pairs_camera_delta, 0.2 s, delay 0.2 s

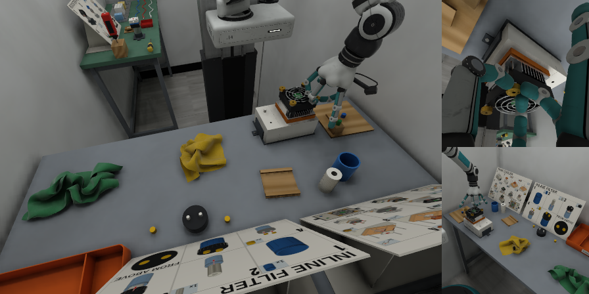R 309 -154 669, -19 51 84, -98 -17 -12, 14, tips 0 -17 131, 100 -33 140, 12 6 133, 0 15 130, -102 -33 138. Base. Camera 578, -6 -64 -76

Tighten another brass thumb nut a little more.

position x=+0 y=+0 z=+1 rotation rx=-0.7 ry=+1.8 rz=+3.1 grip=-14 thumb thumb_x=+0 thumb_y=+18 thumb_z=-15 index index_x=+2 index_y=+0 index_z=-1 middle middle_x=-16 middle_y=-14 middle_z=-16 ring ring_x=+4 ring_y=-19 ring_z=-14 little little_x=+0 little_y=+0 little_z=+0 | base forward=+0 left=+0 turn_left=+0.0
